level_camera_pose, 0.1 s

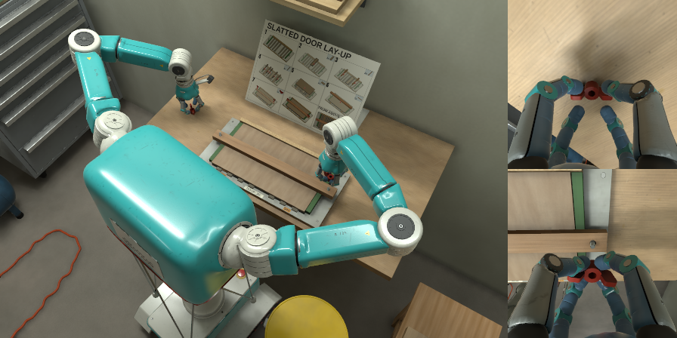R 196 1080 673, 1 100 -2, 21 -2 -98, 12, tips 0 -13 121, 13 0 122, 0 13 121, -13 0 121. L -261 1172 1043, 1 100 1, 91 -1 -42, 32, tips 0 23 123, 23 0 123, 0 -22 123, -23 0 123. Base. Camera 2005, -2 84 55, 100 3 0
R549770418501600498521498402012t500500500i500500500m500500500r500500500 L435793511501600501591499458032t500500500i500500500m500500500r500500500 B500500500

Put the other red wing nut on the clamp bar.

R549770418501600498521498402000t501517489i475498483m504478485r522498486 L435797511500600500590500457032
